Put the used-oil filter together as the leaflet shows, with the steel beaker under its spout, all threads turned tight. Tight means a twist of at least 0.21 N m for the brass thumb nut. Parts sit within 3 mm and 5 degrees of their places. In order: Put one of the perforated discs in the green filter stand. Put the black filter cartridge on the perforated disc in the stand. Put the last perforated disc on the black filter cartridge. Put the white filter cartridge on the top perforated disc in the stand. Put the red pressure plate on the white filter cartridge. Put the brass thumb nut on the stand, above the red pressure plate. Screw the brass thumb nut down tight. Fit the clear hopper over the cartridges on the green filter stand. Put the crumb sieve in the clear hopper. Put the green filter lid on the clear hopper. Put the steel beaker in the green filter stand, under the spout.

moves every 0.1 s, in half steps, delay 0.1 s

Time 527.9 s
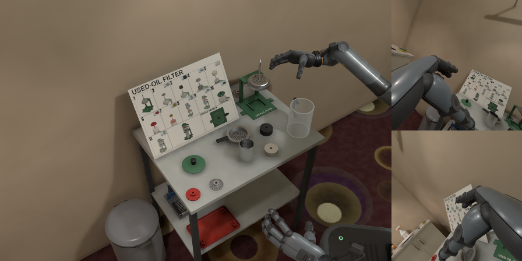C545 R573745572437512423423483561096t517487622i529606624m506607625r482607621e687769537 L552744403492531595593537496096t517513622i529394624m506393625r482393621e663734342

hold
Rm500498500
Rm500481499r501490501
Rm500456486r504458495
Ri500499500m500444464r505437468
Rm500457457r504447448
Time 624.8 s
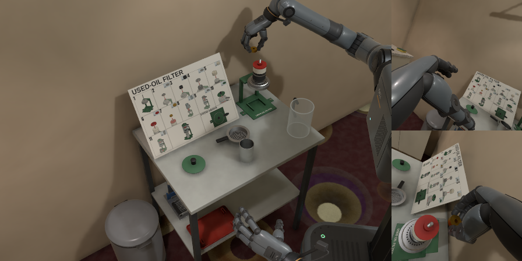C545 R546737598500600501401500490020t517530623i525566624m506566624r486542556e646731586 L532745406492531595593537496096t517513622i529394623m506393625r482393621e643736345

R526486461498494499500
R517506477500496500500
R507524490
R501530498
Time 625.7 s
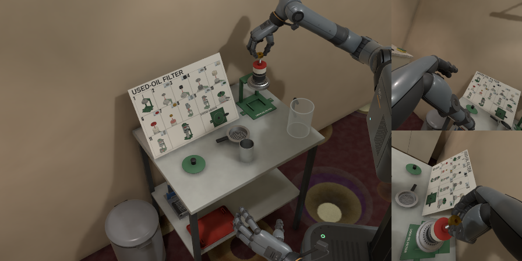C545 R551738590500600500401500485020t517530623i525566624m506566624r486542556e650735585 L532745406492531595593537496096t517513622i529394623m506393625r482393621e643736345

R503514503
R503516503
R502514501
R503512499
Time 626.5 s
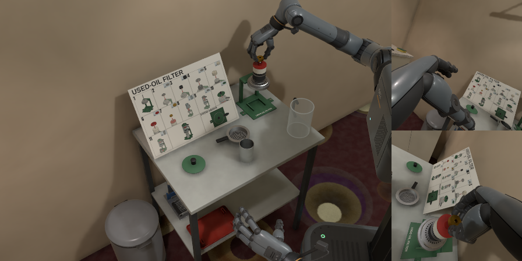C545 R551743591500600500401500485020t517529623i525566624m506566624r486542556e652737583 L532745406492531595593537496096t517513622i529394623m506393625r482393621e644736345

R500504500
R500508500
R500510500
R500510500500506500500
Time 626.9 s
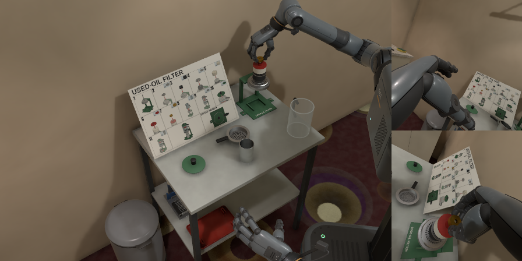C545 R551744591500600500401500485020t517529623i525566624m506566624r486542556e652737583 L532745406492531595593537496096t517513622i529394623m506393625r482393621e644736345

R500506500500542500500
R499504502500580500500
R499504502500596500500
R499504502500598500500
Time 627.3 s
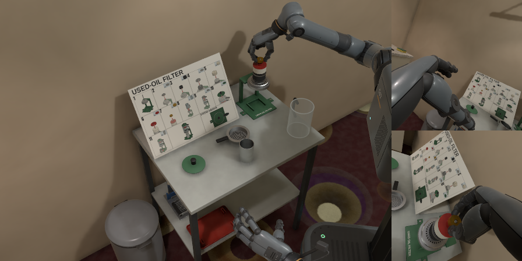C545 R551745590500600500403500525020t517529623i525565624m506565624r486542556e654738582 L532745406492531595593537496096t517513622i529394623m506393625r482393621e644736345

R499502502500600500500t503529489i499484495m500485493
R499502502499600502500
R501502503499588502500
R501500503500570500500e453472512
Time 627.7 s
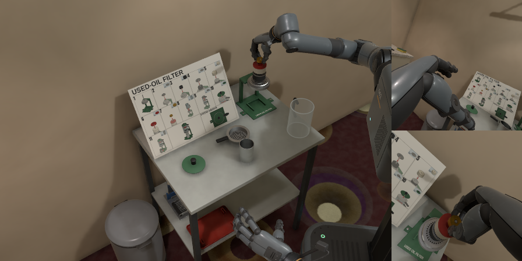C545 R551745590500600500446500584020t517529623i525565624m506565624r486542556e647736584 L532745406492531595593537496096t517513622i529394623m506393625r482393621e644736345

R501500503501542498500
Rt503523493i499489497m500489496
Rt501508498i500496499m500496499
Rt500500499i500501500m500501500
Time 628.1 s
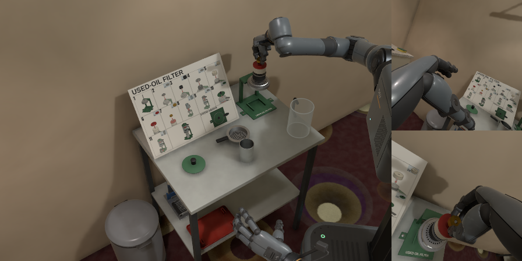C545 R551745590500600500469500595020t516528623i525565624m506565624r486542556e640733585 L532745406492531595593537496096t517513622i529394623m506393625r482393621e644736345

Rt500499500i500501500m500501500
Rt500499500i500502500m500502500
Rt500499500i500502500m500503500
R502502501t500499500i500503500
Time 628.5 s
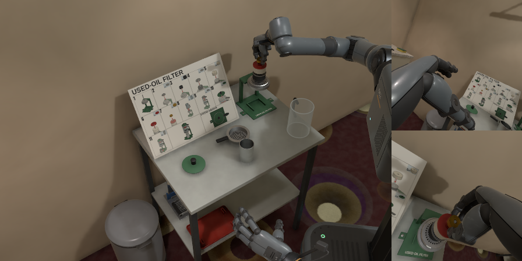C545 R551745590500600500469500595026t517525623i525567624m506567624r486542556e640733585 L532745406492531595593537496096t517513622i529394623m506393625r482393621e644736345

Rm500501500
R500500500500492500500t500497500i500503500m500502500r500500501e515490506
R498500499500458500500t500495500i500503500m500503500r500499505e548468514
R498500499500422500500t500496500m500504500
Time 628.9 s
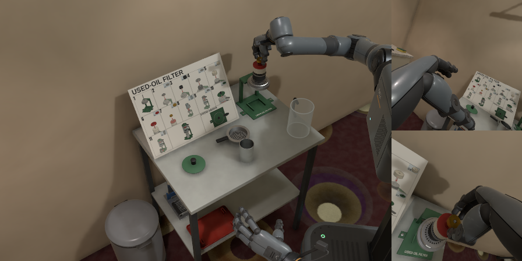C545 R551745591500600500463500593030t517523623i526570624m506569624r486542557e642732586 L532745406492531595593537496096t517513622i529394623m506393625r482393621e643736345

R503498499500406500500t500498500i500502500r500499505
R503498499500404500500r500499505
R500500500500404500500r500499505
R497500501500404500500
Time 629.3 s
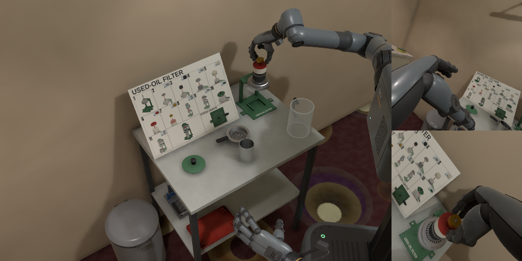C545 R551745591501600500412501547036t517520623i526573624m506573624r487541564e655731586 L532745406492531595593537496096t517513622i529394623m506393625r482393621e643736345

R499498502500404500500r500500502
R501498503500404500500
R501498503500406500500
R500500500500406500500
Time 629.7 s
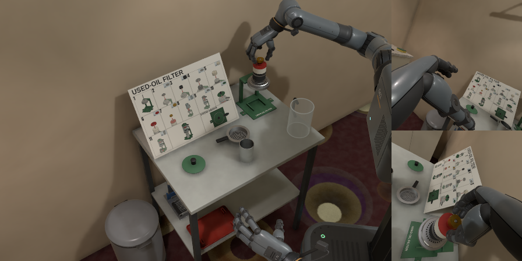C545 R551745591501600500403501476036t517520623i526573624m506573624r487540566e656730586 L532745406492531595593537496096t517513622i529394623m506393625r482393621e643736345

R498500499500404500500
R500500500501404498500
R500500500501404498500
R500500500500404500500e426448509
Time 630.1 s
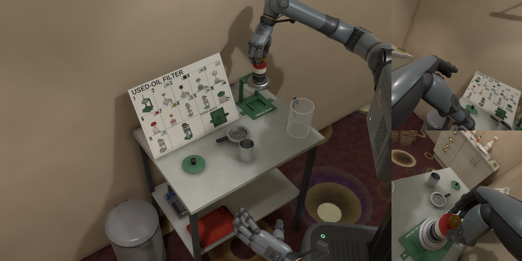C545 R551745591501600500445501417036t517520623i526573624m506573624r487540566e643726588 L532745406492531595593537496096t517513622i529394623m506393625r482393621e644736345

R500500500500404500500e437424510
R502498501500408500500t500503500i500498500m500498500e436430503
R502498501500420500500t500505500m500499500e445446496
R500500500502434501500t500501500i500499500e459450495
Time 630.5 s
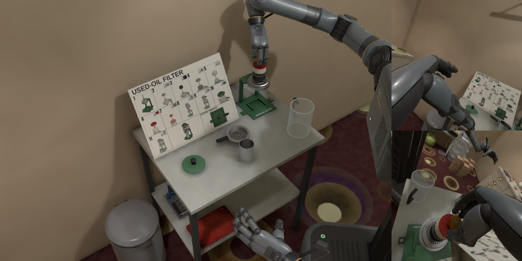C545 R551745590500600499513499401034t517521623i526572624m506572624r487540566e628713589 L532745406492531595593537496096t517513622i529394623m506393625r482393621e644736345

R499500502502460501500t501506499i500497500m500497500e477462497
Rt502518495i499491498m500491497r500500498
R502502501t500499500i500500501m500501500r500500501
Rt500507499i500497500m500498500r500500499
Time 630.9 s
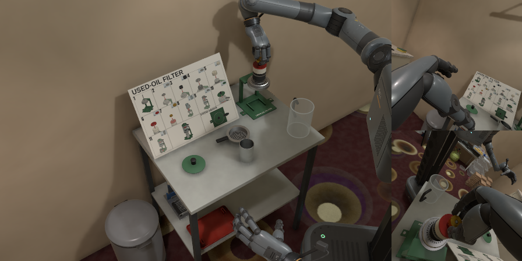C545 R551745591500600500537500407022t517528622i525566624m506567623r487541565e622705589 L532745406492531595593537496096t517513622i529394623m506393625r482393621e644736345

Rt502518495i499492498m500492498r500500498
Rt504533487i499483494m500484494
Rt504533486m500485494r500500497
R501500498500502500500t504535484i499483494m500483493r500500497
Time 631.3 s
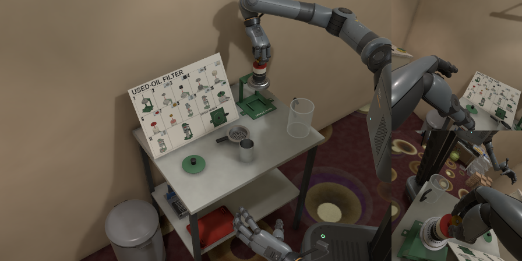C545 R551745591500600500536500407019t517530622i525565624m506567623r487541564e622705589 L532745406492531595593537496096t517513622i529394623m506393625r482393621e643736345

R499498497500532500500t504534485e525474509
R499498497500570500500r500500497
R499498497499592502500
R498498499499596502500m500482493r500500497
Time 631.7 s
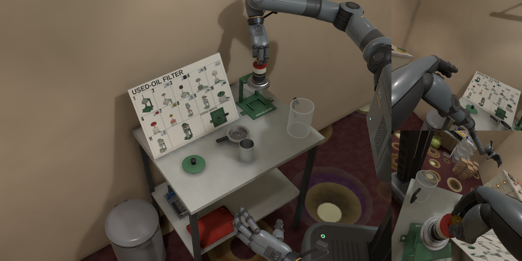C545 R551745591500600501502501400018t517531622i525565624m506567623r487541560e628701590 L532745406492531595593537496096t517513622i529394623m506393625r482393621e643736345

R496498498499596502500
R496498500499596502500
R496498500499596502500r500501499
R495498502501596503500e544388454
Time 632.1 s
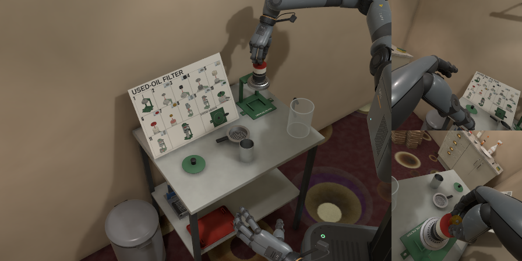C545 R552745590501600500434500425018t517531622i525565624m506567624r487541558e647684589 L532745406492531595593537496096t517513622i529394623m506393625r482393621e643736345

R494498504501594503500t504532486i499484495m500483493r500501499
R495498507501592503500
R496498505501572503500t503531486i499485495m500484493r500501499
R494498504501544503500t503530487i499485495
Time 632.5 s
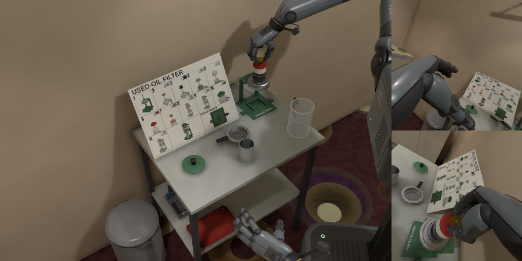C545 R552745590501600500401501484018t518531623i525565624m506567624r487542557e653662578 L532745405492531595593537496096t517513622i529394623m506393625r482393621e644736345

R494498504501528503500i499486495
R496498505501522503500t503530488m500485494
R496498505500522500500t503529488i499487496
R496498505500524500500e467464455
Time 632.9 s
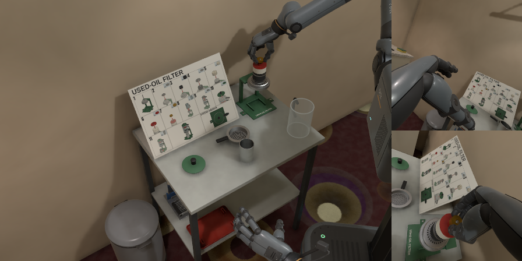C545 R551745590500600500400500507019t517530623i525564624m506567624r486542557e649651569 L532745406492531595593537496096t517513622i529394623m506393625r482393621e644736345

R496498505502524501500e474470460
R496498505502524501500
R498500504500526500500
R498500504500530500500t503528489i499488496m500486494
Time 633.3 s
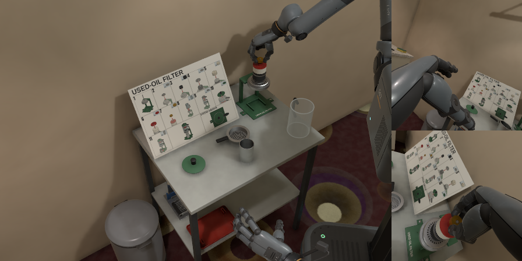C545 R551745590501600500403501526019t517530623i525564624m506567624r486542557e643645561 L532745405492531595593537496096t517513622i529394623m506393625r482393621e644736345

R498500504500532500500e520514520
R500500504502532501500t503527489e530524532
R500500504501530503500e526528535
R500500504499532502500e521528533
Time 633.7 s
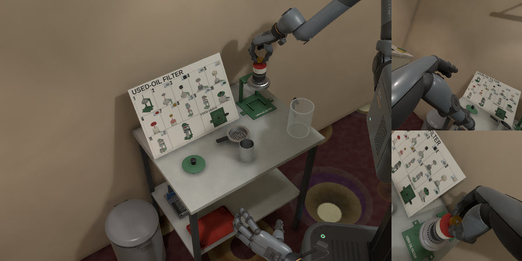C545 R551745590500600500412500548019t517530623i525564624m506567624r486542557e647647565 L532745406492531595593537496096t517513622i529394623m506393625r482393621e644736345

R500500504500550500500e517548547
R500500504500574500500t503528489m500485494e502566560
R500500504500582500500e478560551
R501500503500574500500e458536527
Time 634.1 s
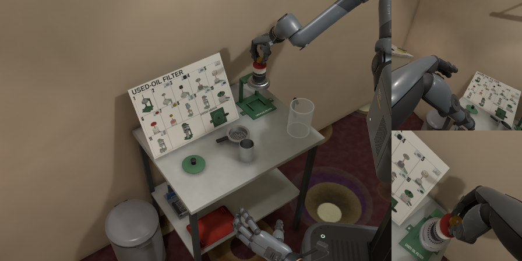C545 R551745590500600500441500581019t517530623i525564624m506567624r486542556e650657575 L532745406492531595593537496096t517513622i529394623m506393625r482393621e644736345

R502500501500550500500
R502500501501522498500
hold
R504500502500500500500
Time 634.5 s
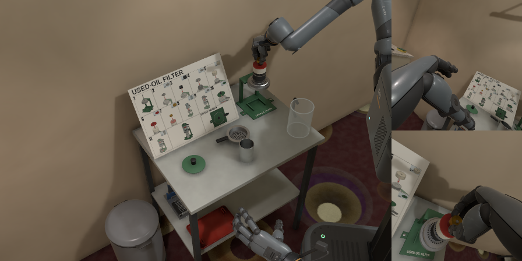C545 R550745590500600500469500595019t517530623i525565624m506567624r486542556e643661578 L532745406492531595593537496096t517513622i529394623m506393625r482393621e644736345

hold
Rt503526490i499488496m500486494
Rt501513496i500494498m500493497
Rt500499500i500501500m500499500
Rm500501500
Rt500499500i500501500m500502500
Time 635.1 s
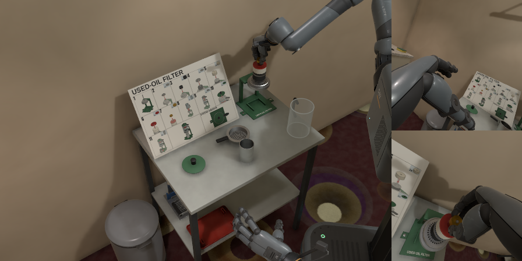C545 R551745591500600500469500595020t517529623i525565624m506568624r486542556e643661578 L532745406492531595593537496096t517513622i529394623m506393625r482393621e644736345

Rt500499500i500502500m500502500
Rt499498500i500503500m500503500
Rm500501500
Ri500501500m500499500
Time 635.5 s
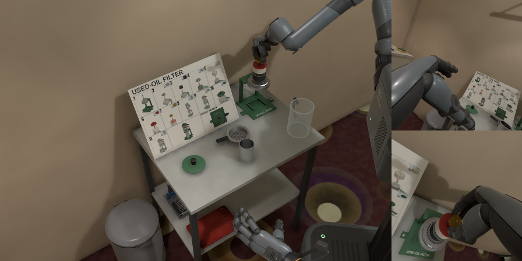C545 R551745591500600500469500595026t517527623i525568624m506570624r486542556e643661578 L532745406492531595593537496096t517513622i529394623m506393625r482393621e643736345

R500500500500480500500t500495500i500503500m500502500r500499503e515494496
R500500500500450500500t500495500i500503500r500499505e534480487
R502498501500430500500i500503500r500499505
R504498502500418500500r500499506
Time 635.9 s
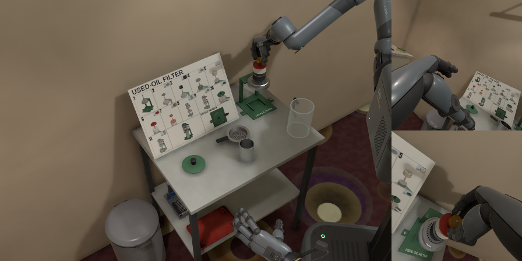C545 R551745591500600500452500588032t517523623i526571624m506572624r487542559e647659576 L532745406492531595593537496096t517513622i529394623m506393625r482393621e643736345

R502500501500412500500i500501500r500499505
R501498503500424500500r500499504e519488486
R499498502500438500500
R501500503502446501500r500500501e510514511
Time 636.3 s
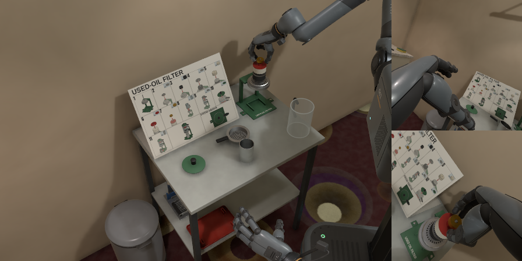C545 R551745591500600500410500544035t516521623i526573624m506573624r487540565e654655572 L532745406492531595593537496096t517513622i529394623m506393625r482393621e643736345

R502500505503448499500
R500500504501446498500
R502500501501442498500
R500500500501438498500
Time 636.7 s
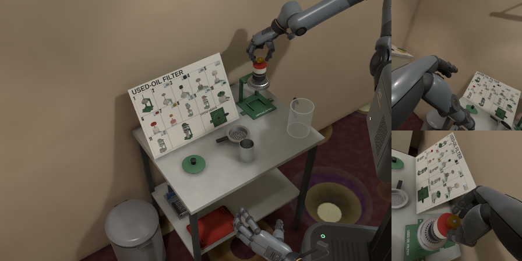C545 R551745591500600500400500504035t516521623i526573624m506573624r487540566e657661577 L532745406492531595593537496096t517513622i529394623m506393625r482393621e643736345

R500502500501430498500
R501502498501420498500
R500500500501412498500
R502500501501406498500
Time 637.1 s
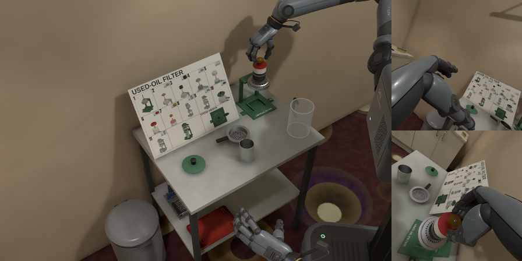C545 R551745591500600500412500452035t516521623i526573624m506573624r487540566e654673584 L532745406492531595593537496096t517513622i529394623m506393625r482393621e643736345

R502502501501404498500
R502502501501404498500
R502502501501404498500
R501502503502406496500i500499500m500499500
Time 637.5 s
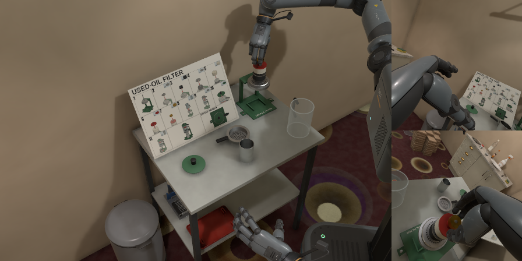C545 R551745590499600500466500406035t516521623i526573624m506573624r487540566e640687590 L532745406492531595593537496096t517513622i529394623m506393625r482393621e644736345

R501502503503414497500t501502500e424538493
R501502503503428499500t501513498i500494499m500494498r500500499
R502500501503456499500t500502500i500498500m500498500r500500501
R504502502502484496500t501509498i500495499m500495499r500500499
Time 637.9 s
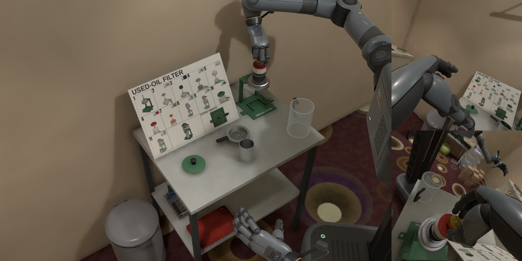C545 R551745590499600499530500405030t517524623i526571624m506571624r487540566e624696589 L532745406492531595593537496096t517513622i529394623m506393625r482393621e644736345

Rt502519495i499491498m500492498r500500497
R502500501t502521494i499490498m500491497r500500497
R501500498502500501500t503525491i499490497m500490496r500500497
R501500498502502501500t504531487i499487496m500486494r500500497
